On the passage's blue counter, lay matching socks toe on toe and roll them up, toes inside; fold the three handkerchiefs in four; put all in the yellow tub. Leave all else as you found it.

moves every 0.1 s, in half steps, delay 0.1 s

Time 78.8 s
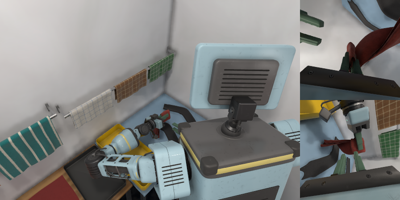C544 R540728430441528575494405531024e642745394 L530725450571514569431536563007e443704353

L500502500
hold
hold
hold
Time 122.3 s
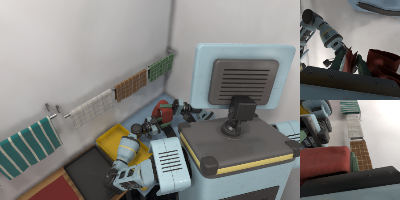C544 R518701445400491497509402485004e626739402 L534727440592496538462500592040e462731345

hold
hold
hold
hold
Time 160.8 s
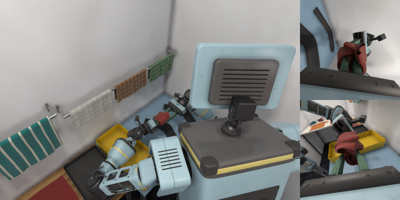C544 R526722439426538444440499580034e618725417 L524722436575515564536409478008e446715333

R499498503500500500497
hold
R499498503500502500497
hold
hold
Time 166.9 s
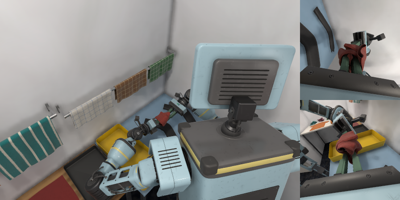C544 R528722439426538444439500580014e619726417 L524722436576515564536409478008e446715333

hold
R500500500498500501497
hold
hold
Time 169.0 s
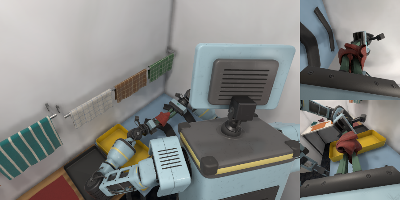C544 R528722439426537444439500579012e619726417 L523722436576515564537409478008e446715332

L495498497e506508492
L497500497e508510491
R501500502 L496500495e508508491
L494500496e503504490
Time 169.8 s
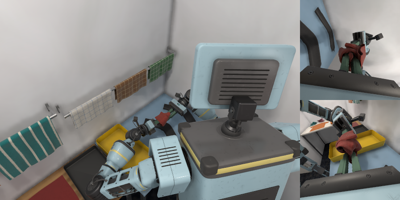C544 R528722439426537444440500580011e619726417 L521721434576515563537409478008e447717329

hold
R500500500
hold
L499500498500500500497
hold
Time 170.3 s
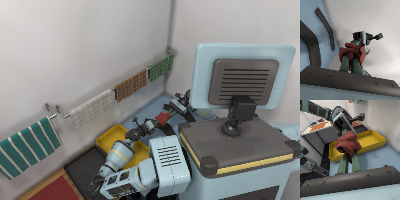C544 R528722439426537444440500580011e619726417 L521721434576515563536409478008e447717329

hold
L500500500500500500503
L500500500500500500497
hold
hold
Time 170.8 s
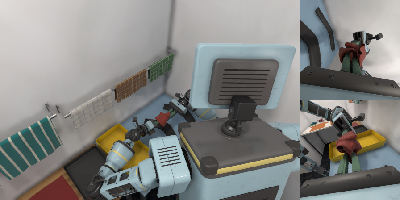C544 R528722439426537444440500580011e619726416 L521721434576515563537409478004e447717329

hold
hold
L500500500500500500504
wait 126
R500500500500500500509
hold
hold
hold
R501500502500500500520
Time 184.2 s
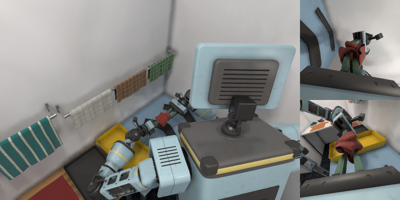C544 R528722439426537444440500580020e619726417 L521721434576515563537409478004e447717329

hold
R503498501500500500526
R503498501
R505498503500500500508
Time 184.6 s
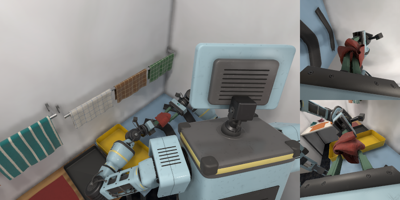C544 R528722439426537444440500580047e619726417 L521721434576515563537409478004e447717329

R506498506
R509496508500500500503 L498498501500498500500
R514492510 L499498503494492496500
R519490513 L499498504490486491500
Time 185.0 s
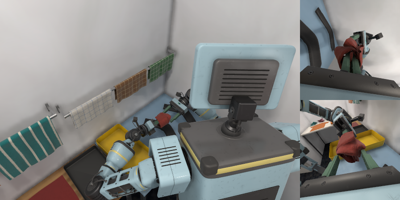C544 R529721441426537444440500580065e620725417 L521721434575515564537409478004e447716329

R523488518 L500496506489484487500
R525486519500500500505 L499496504489482485500e484476503
R529486522 L497496505489482485500e492486501
R529488522 L499494504489484485500
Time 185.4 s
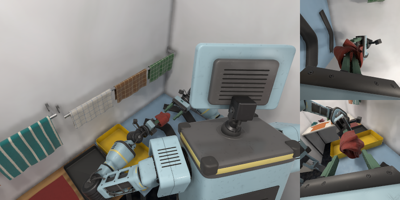C544 R533719443426537444440500580070e622724419 L521721435570515570532406488004e444712329

R518490515 L501494504489484485500
L499496504490484484500
L496496506490482484500
L497494505490482484500
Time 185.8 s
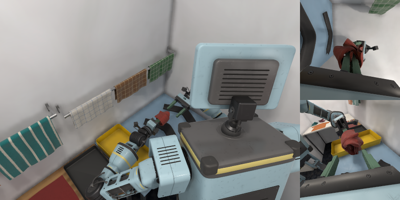C544 R538717447426537444440500580070e624723421 L521720436561513578521402500004e449719326

L497496505490482484500
L498496507492482484500
L498496507492484484500
L497496505492484482500
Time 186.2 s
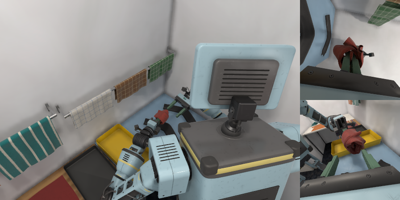C544 R538717447426537444440500580070e624723421 L520719437552512585508401508004e463733322

L499496503490490476500
L499498498486496471500
L499500498483500470500
L501500497485502469500
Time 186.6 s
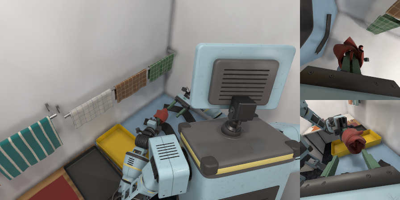C544 R538717447426537444440500580070e624723421 L520718438547510588493401515004e472739320

L502500499486500471500
L502498499484500472500
L501498497483500470500
L501500497483502470500
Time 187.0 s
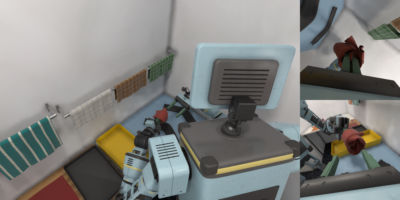C544 R538717447426537444440500580070e624723421 L520718437549510586469409528004e475741320

L499500498483502470500
L499500498483500470500
L501500497481500470500
L502500499481500470500
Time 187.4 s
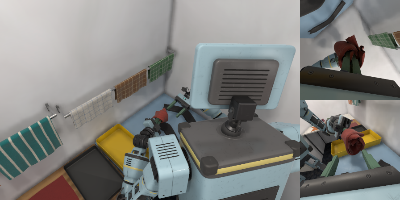C544 R538717447426537444440500580070e624723421 L520718437552509585450422538004e477742320

L500500500482500472500
L499500498484502472500
L501500497483502470500
L501500497481500470500
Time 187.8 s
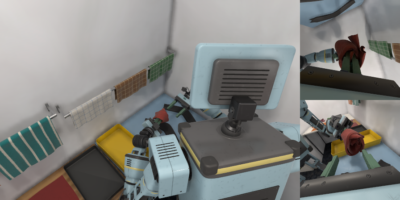C544 R538717447426537444440500580070e624723421 L520718436554508584436440548004e480744320

L501500497482500472500
L501500497482502472500
L501500497481502470500
L500498500480502471500
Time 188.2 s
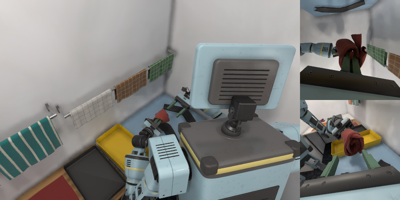C544 R538717447426537444440500580070e624723421 L520718436556507582425462554004e483745320

L500500500480502473500
L499500498483500474500
L501500497488500483500
hold
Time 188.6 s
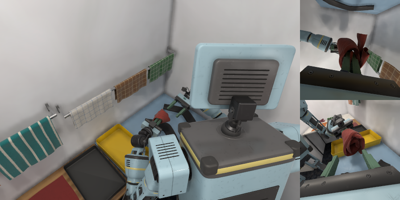C544 R538717447426537444440500580070e624723421 L520718435558507581420486559004e485746321

hold
hold
hold
hold
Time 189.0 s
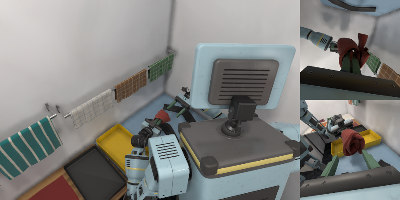C544 R538717447426537444440500580070e624723421 L521718435558507581420490559004e485746321

hold
hold
hold
hold
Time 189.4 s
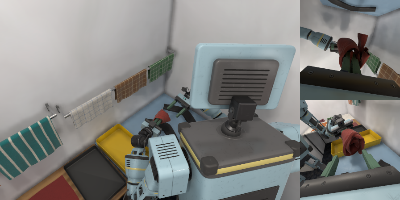C544 R538717447426537444440500580070e624723421 L521718435558507581420490559004e485746321

hold
hold
hold
R496502501500498500497 L500498500487500479500
R492506503499498503500 L500496500473498458500
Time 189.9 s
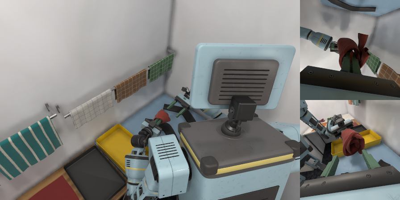C544 R538717447426537444440500580070e624723421 L521718435558507581420490559004e485746321

R491508503497498503497 L502496499467498452500
R491508503497500503500 L503496497467498452500
R491506503497500503497 L501496497467498452500
R491508505497498503500 L501496497467498452500
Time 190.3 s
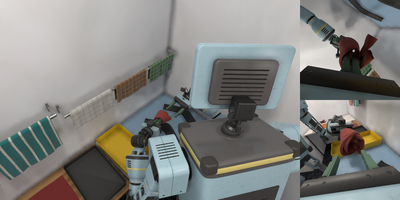C544 R536718448426535443439500579064e622722421 L521717435559506580422528556004e490748322

R489506506499498503497 L502496499467500452500
R489506506499500504500 L502496499467500452500
R491506503497500505497 L502496499467500452500
R491508503 L501496497467500452500
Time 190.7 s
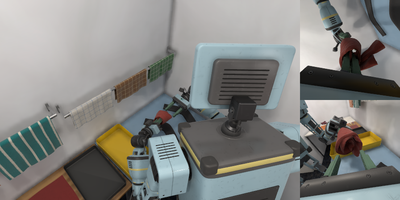C544 R534720449425532442438500579058e620721421 L521716435560504580438566543004e495749323

R491506503497498503497 L501494497466500450500e530508507
R491508505 L502496499466500450500
R491508505497500503497 L502496499467500452500
R491506503497500503500 L502496499467502452500
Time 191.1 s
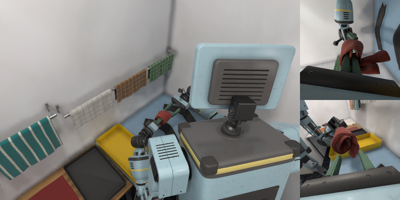C544 R532721449425529440437500578052e618720421 L522715434561502579468592523004e500751324

R491506503499498503497 L501496497465502453500
R491506505499498503500 L502496499468502456500
R495506504 L500496500480500473500
R498502501 L500498500492500490500
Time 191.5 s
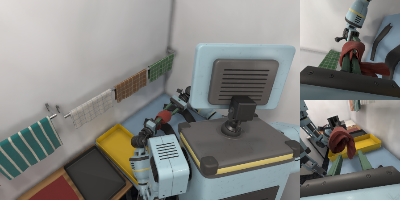C544 R530723450425526439437500577046e615719422 L522715434561500579501600499004e504751325

hold
hold
R500502500500500500497
hold
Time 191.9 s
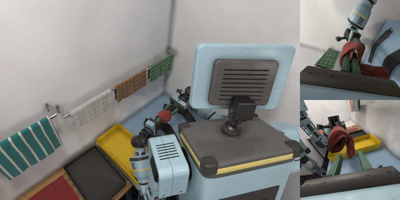C544 R530723450425526439437500577046e615719422 L522714434561500579506600496004e504752325

hold
hold
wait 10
R497500499500500500505
R487502487
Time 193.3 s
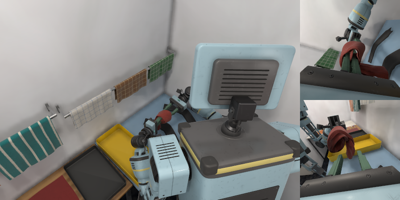C544 R530723450425526439437500577043e615719422 L522714434561500579506600496004e504752325

R475506475500500500509
R468508469
R468508469500500500504
R471508472
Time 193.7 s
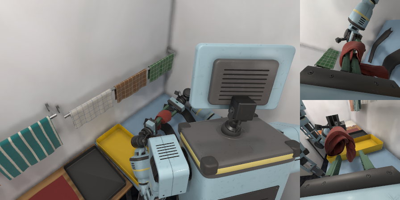C544 R525724446425526439437500577052e613721419 L522714434561500579506600496004e504752325

R472508474
R473508475
R473508477
R474508479
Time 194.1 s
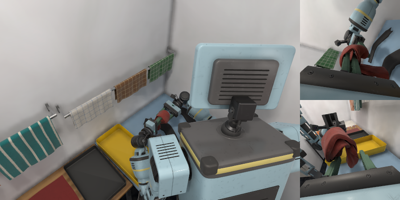C544 R520726441425526439437500577056e610723416 L522714434561500579506600496004e504752325

R474508479
R476508481
R476506481
R475506483
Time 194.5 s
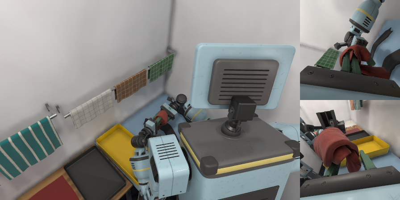C544 R514728437425526439437500577056e607723414 L522714434561500579506600496004e504752325

R478506486
R487504492
hold
hold
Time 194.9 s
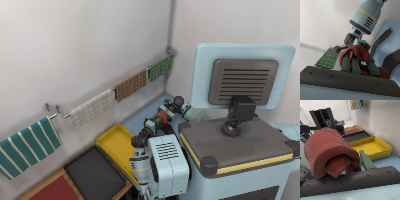C544 R510729433425526439437500577056e605723412 L522714434561500579506600496004e504752325

hold
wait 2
R501500502500500500497
hold
R500500500500500500497
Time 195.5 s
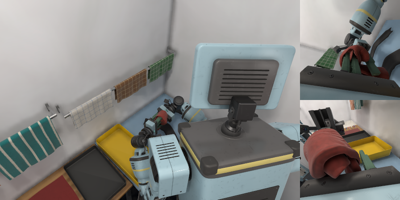C544 R509729433425526439437500577053e605723412 L522714434561500579506600496004e504752325

hold
R500500500500500500497
hold
R500500500500500500497
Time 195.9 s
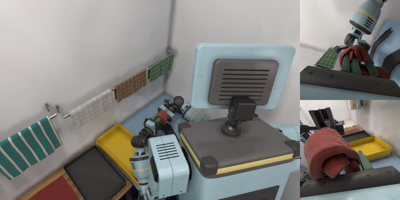C544 R509729433425526439437500577047e605723412 L522714434561500579506600496004e504752325

hold
R500500500500500500497
hold
R500500500500500500497
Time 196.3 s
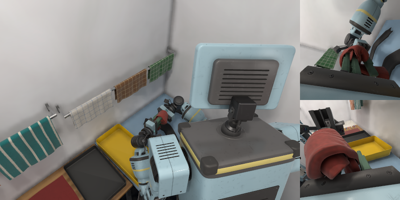C544 R509729433425526439437500577041e605723412 L522714434561500579506600496004e504752325

hold
R500500500500500500497
hold
R500500500500500500497
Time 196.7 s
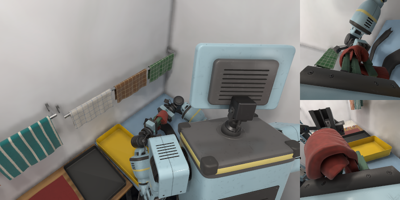C544 R509729433425526439437500577035e605723412 L522714434561500579506600496004e504752325

hold
R500500500500500500497
hold
R500500500500500500497
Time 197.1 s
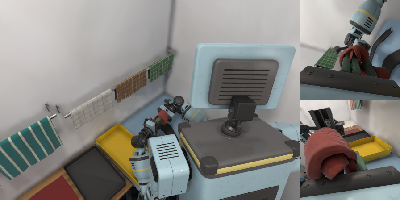C544 R509729433425526439437500577029e605723412 L522714434561500579506600496004e504752325

hold
R500500500500500500497
hold
R500500500500500500497
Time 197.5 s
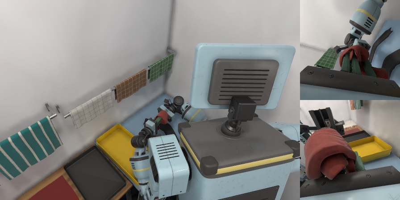C544 R509729433425526439437500577023e605723412 L522714434561500579506600496004e504752325

hold
R500500500500500500497
hold
R500500500500500500497
